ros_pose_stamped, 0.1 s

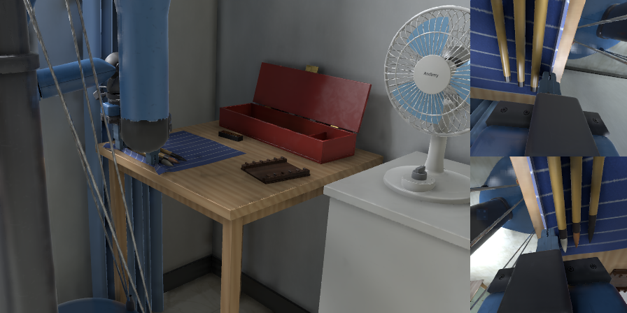R 246 10 779, 0 0 -100, 100 -2 0, 2. L 248 167 779, 0 0 -100, -100 2 0, 2. Base. Camera -483 -1065 1226, 66 68 -32, 73 -68 3
right_pose: {position: {x: 0.2459, y: 0.0098, z: 0.7793}, orientation: {x: -0.715, y: -0.699, z: -0.001, w: 0.001}}
right_gripper: {position: 0.0018}
left_pose: {position: {x: 0.2481, y: 0.1670, z: 0.7794}, orientation: {x: 0.699, y: -0.715, z: 0.000, w: 0.000}}
left_gripper: {position: 0.0021}
base: {forward: 0.0000, left: 0.0000, turn_left: 0.000}

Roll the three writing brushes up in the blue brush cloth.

right_pose: {position: {x: 0.2518, y: 0.0101, z: 0.7866}, orientation: {x: -0.715, y: -0.699, z: 0.000, w: 0.001}}
right_gripper: {position: 0.0000}
left_pose: {position: {x: 0.2539, y: 0.1665, z: 0.7862}, orientation: {x: 0.699, y: -0.715, z: 0.000, w: 0.000}}
left_gripper: {position: 0.0052}
base: {forward: -0.0003, left: 0.0000, turn_left: 0.000}
